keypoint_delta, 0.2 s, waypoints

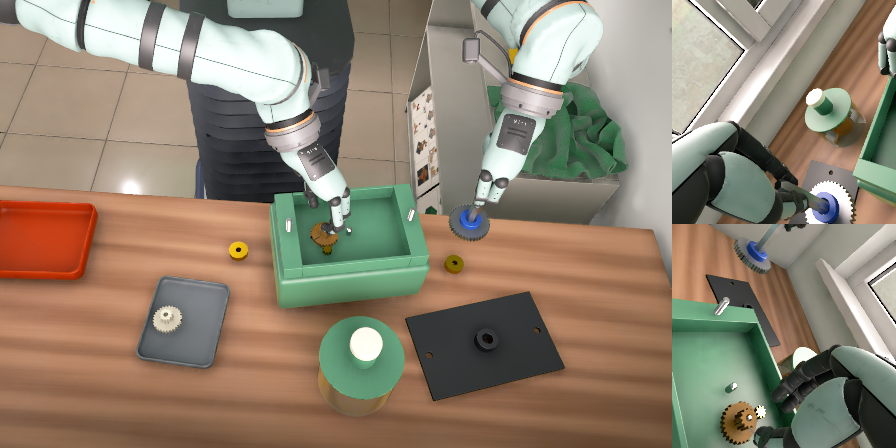R 35 642 431, -1 100 0, 63 1 -78, 24, tips 13 21 104, 18 58 105, 3 58 105. L 222 564 414, 0 100 1, 28 -1 96, 0, tips 13 -30 105, 13 -49 105, 5 -37 53. Base. Camera 791, 7 84 54, 100 -8 0

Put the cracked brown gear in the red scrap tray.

R507509501501501500501500500t500500500i500501499m500500500 L509498498500500495503500504t501487495i502512496m500500501 B500500500
